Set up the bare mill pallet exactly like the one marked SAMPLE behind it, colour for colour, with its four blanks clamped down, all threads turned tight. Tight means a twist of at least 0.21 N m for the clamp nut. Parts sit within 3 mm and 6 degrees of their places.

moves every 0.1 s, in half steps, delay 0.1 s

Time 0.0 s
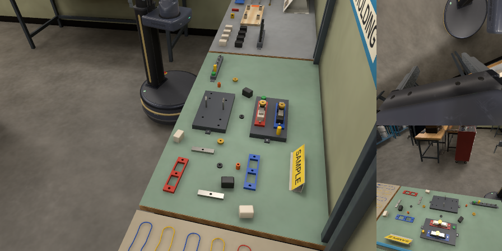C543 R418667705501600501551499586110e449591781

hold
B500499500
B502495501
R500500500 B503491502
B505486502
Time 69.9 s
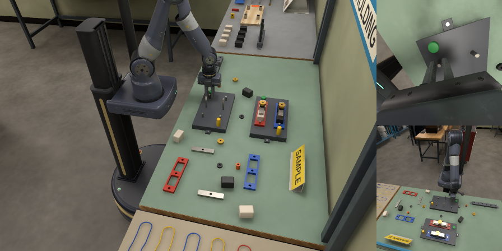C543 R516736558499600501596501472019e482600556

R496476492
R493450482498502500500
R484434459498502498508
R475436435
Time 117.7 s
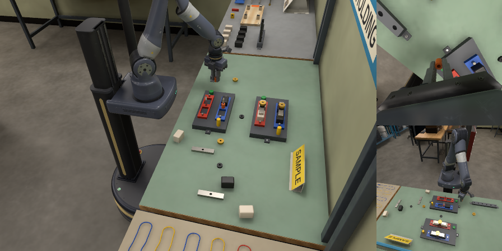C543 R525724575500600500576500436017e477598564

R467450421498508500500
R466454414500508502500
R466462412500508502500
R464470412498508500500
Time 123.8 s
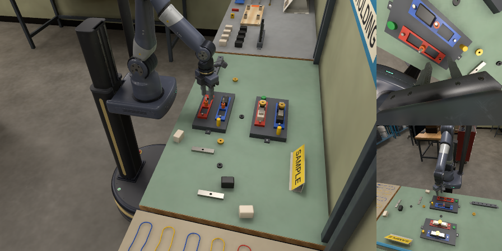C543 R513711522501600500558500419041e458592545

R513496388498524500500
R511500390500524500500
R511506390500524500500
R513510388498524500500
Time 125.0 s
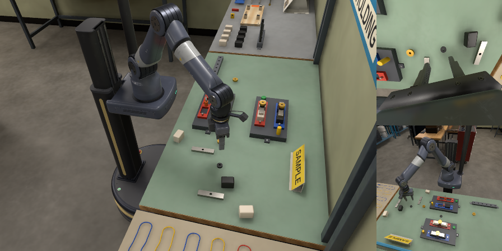C543 R522718451500600501507501400048e477613506

R510542402498518500500
R510548412498516500500
R509548434498512500500
R506540464498506498500
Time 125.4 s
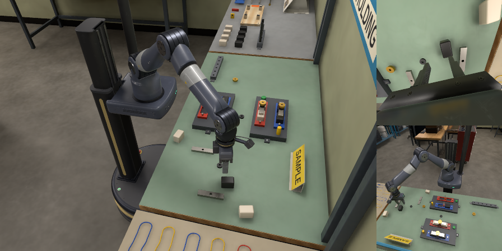C543 R524727429500600501493501400048e482629491

R501526484
R498510496
hold
R500498502500502500500
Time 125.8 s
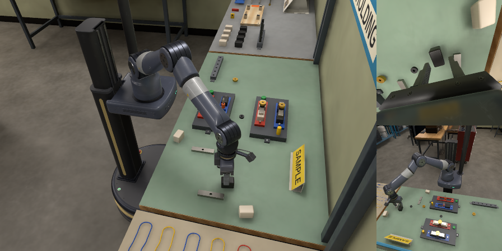C543 R525734424501600500490500401048e483636487

hold
R500498502500500500500
R502504504
R508514508500498500500
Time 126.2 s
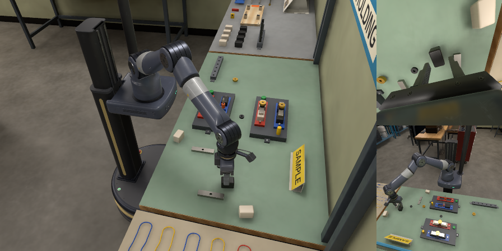C543 R525733424500600500489500401048e483636487

R508522508
R504522504
R500520502
R500520502
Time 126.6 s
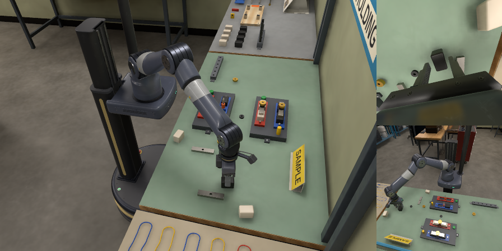C543 R526738425500600500490500401048e484638487

R500518502
R500512500
R498506500
hold
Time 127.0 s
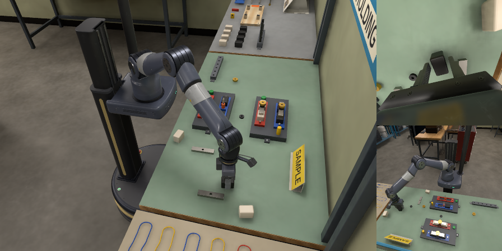C543 R527742425500600500490500401048e485640486

hold
R498498502500500500474
hold
hold
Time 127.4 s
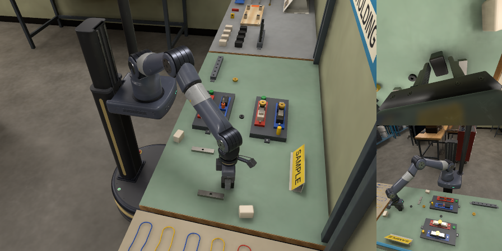C543 R526742425500600500490500401044e485640486

R500498502
hold
hold
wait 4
R498496504
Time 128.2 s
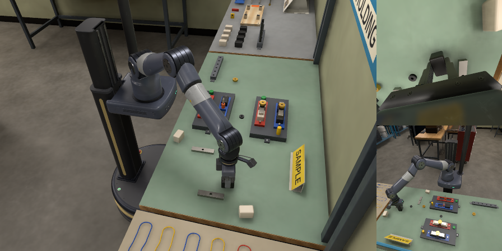C543 R526742425500600500490500401031e485640486

hold
hold
hold
R500482510500494500500
R499464522500488500500
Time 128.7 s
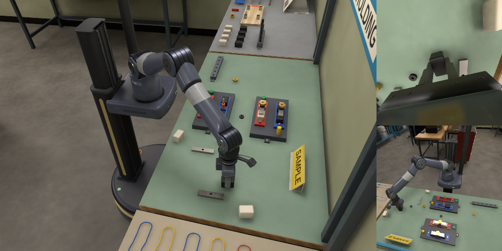C543 R526742426500600500490500400031e485640486

R500452548498480500500
R501448574500472500500
R502450590500466500500
R502458596500464502500
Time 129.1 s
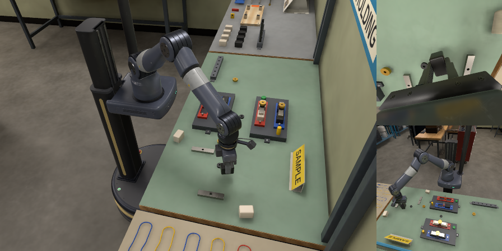C543 R527732438501600500508500400031e484629493

R502466598500462502500
R502470600502458500500
R502472598502458500500
R502474600502456500500
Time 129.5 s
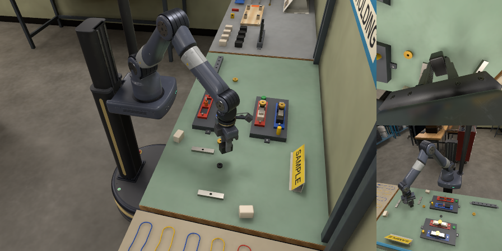C543 R527725459500600500538500407031e482615507

R502478602500454500500
R502482602500456500500
R502484602500456500500
R502486602502456500500
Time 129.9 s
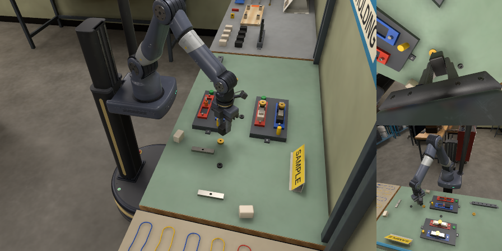C543 R528720481500600499566499425031e479606520

R502488602502458502500
R504492600500460500500
R504496602500462500500
R502502600502464500500
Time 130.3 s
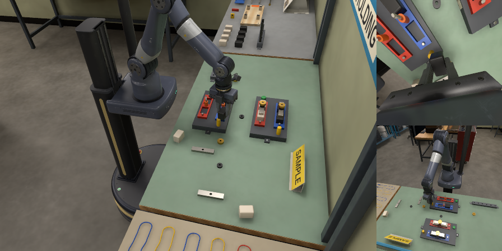C543 R528718504500600499587499450031e476600532

R502512592502468500500
R502522582502476500500
R502526554502486500500
R501526526502492500500
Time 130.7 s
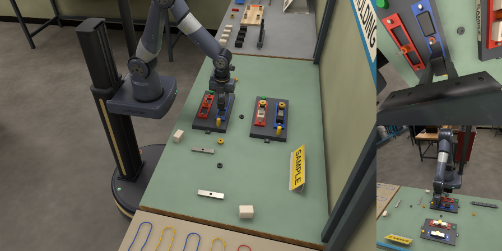C543 R529722523500600500595500470031e476598540

R500516508
hold
hold
hold
hold
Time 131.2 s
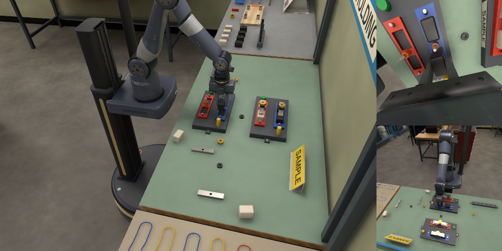C543 R529725525500600500596500472031e479599541

hold
R500498498
hold
R498500498
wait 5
R500510502
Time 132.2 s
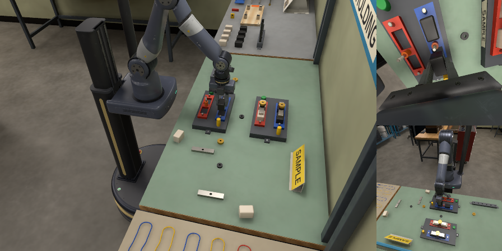C543 R529725525500600500596500472031e479599541

R500522502
R500526502500500502500
R500524500
R500518500
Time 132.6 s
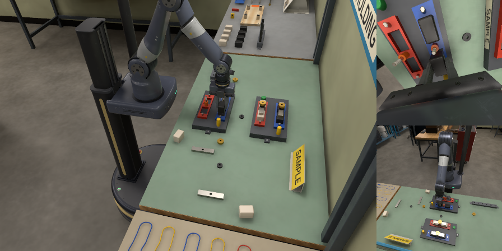C543 R529730525499600500596501472031e482601540

R498512500
R498508500
R498508500
R498510500
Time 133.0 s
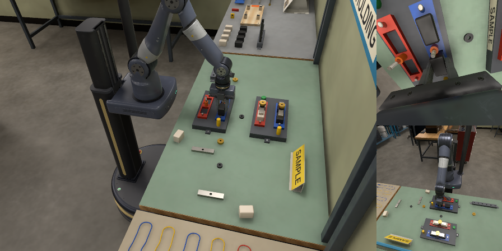C543 R529733525499600500596501472031e485603539

R498510500
R500510500
R500508500
hold
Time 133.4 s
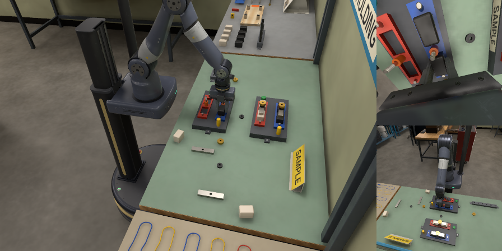C543 R529735525499600500596501472031e487604538

hold
hold
R498500498500500500510
R498500498500500500509
hold
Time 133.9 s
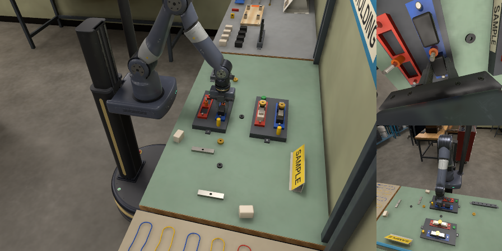C543 R529736525499600500596501472040e487604538

hold
R498490500
R498474500
R498468500
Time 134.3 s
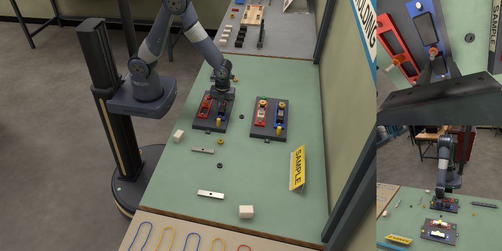C543 R529734525499600500596501472040e487604538

R498476500
R500476492500504498500
R505462476500512498500
R512450454500520498504
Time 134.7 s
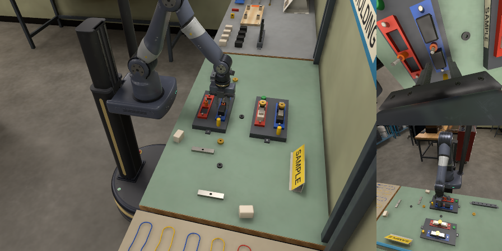C543 R529728524500600500595500470040e482601539

R519450429500528500500
R524456411500536500506
R526464407500538500500
R526470405498540500500
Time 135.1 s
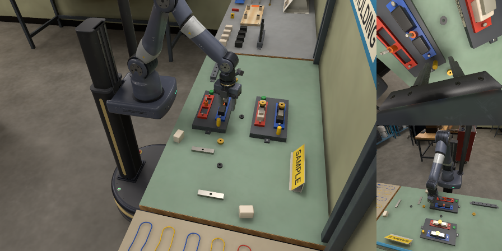C543 R534718508500600500586500449048e478600535

R524474405498542500500
R526478401500544500500
R526480401500546500500
R526484403498544500500
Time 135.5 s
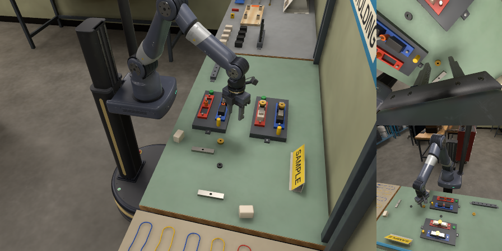C543 R540712486500600501565500424048e482605526

R526486403498544500500
R526490401500544498500
R526494401500542498500
R526498403498540500500
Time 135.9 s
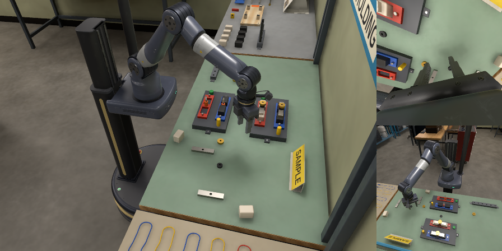C543 R547710464500600501536501407048e487613515

R526502401498538500500
R526510407498534500500
R524522415498530498500
R519528435500522498500
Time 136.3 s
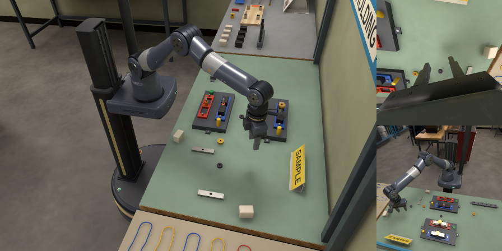C543 R553712444500600500509500400048e493628502

R510528460500512500500
R503520484498504500500
hold
R498500502
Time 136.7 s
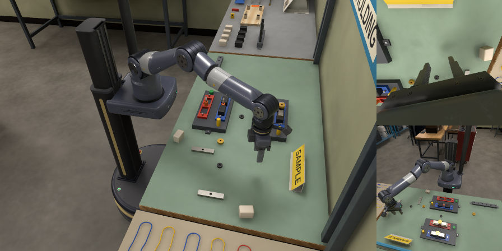C543 R555717436500600500500500400048e497641495

hold
hold
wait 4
B500496500
R498498504 B499486500
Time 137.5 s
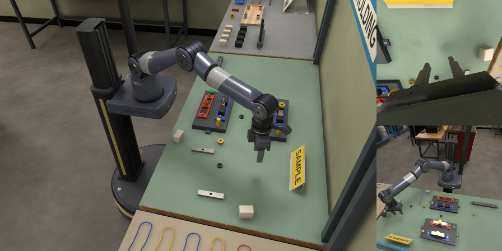C543 R555717436500600500500500400048e497641495

R498498500 B497472499
B496460499
B496450499
B495443498
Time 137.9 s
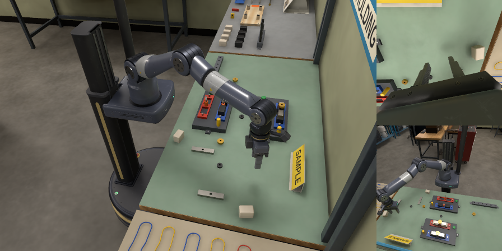C543 R551717426500600500500500400048e493640485

B495442498
B495445498
R500498504 B496450498
B496460499
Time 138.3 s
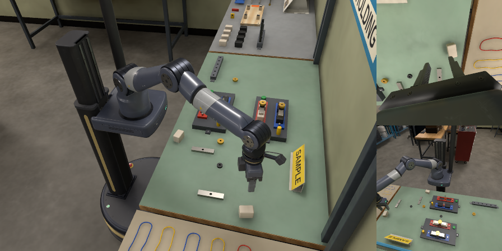C543 R541717401500600500500500400048e483641461

B497472500
B499487500
hold
hold
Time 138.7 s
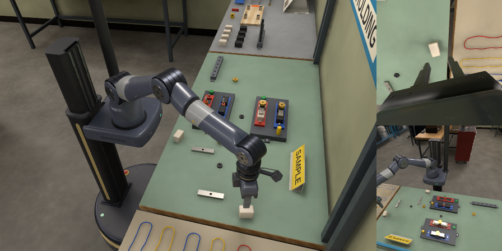C543 R536717389500600500499500400048e479640449

hold
hold
hold
hold
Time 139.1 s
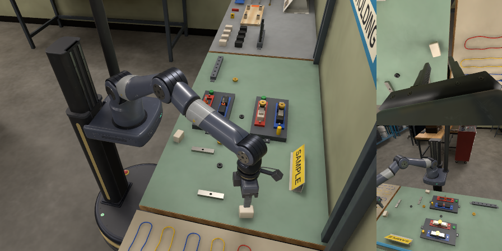C543 R537717389500600500499500400048e479641449

R500512504
R500528506
R502546510
R504554510
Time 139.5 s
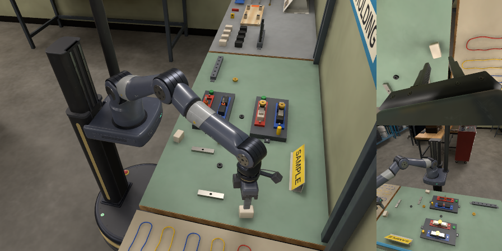C543 R537722390500600500499500400048e479641449

R502548508
R500530504
R500514504
hold
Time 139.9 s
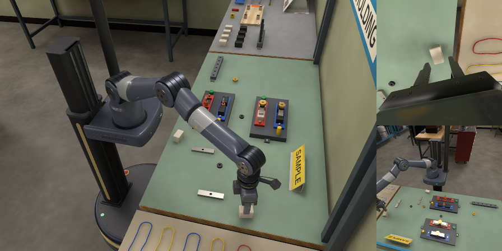C543 R537731391500600500499500400048e481644449

hold
R498496500
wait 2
R506518504500502500500
R510536506500504500500
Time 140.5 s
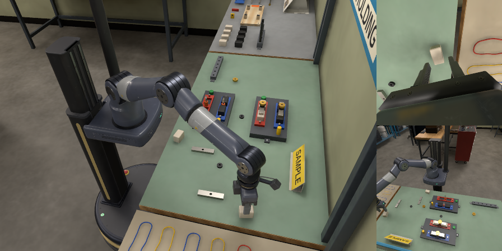C543 R538731391500600500499500400048e481645449

R508536506500504500500
R500524502
R498520502
R498522500
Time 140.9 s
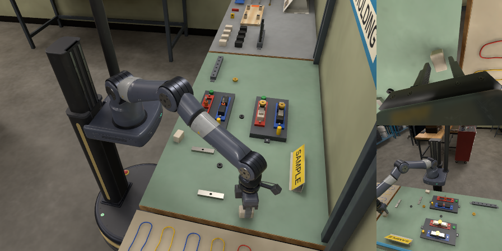C543 R539739392500600500497500400048e483649448

R498516500
R498508500
R498502502
hold
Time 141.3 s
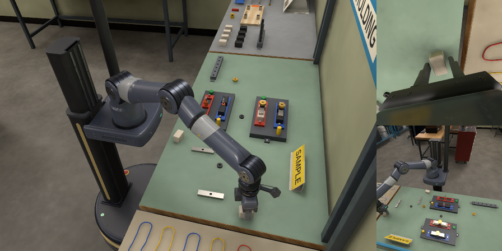C543 R539742392500600500497500400048e483651447

hold
R500498502500500500474
hold
hold
R498498500
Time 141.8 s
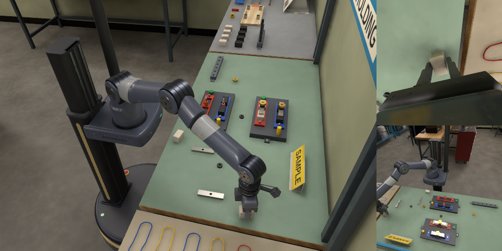C543 R539742392500600500497500400034e483651448

hold
hold
hold
hold
R495482514500496500500
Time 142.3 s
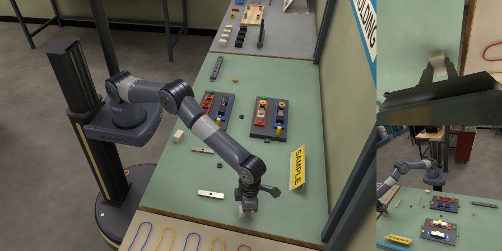C543 R539742392500600500497500400031e483651447

R493464532500492500500
R489452560500488498500
R486452585500484500500
R484454599500480500500
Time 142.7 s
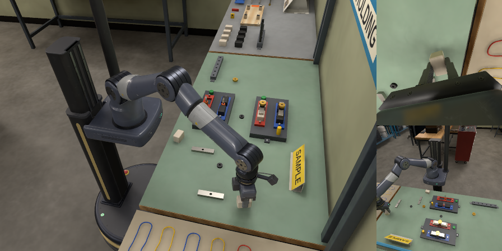C543 R538735401500600500504500400031e482641452

R483458605500476500500
R481464605500476500500
R481468605502476502500
R481470605502474502500
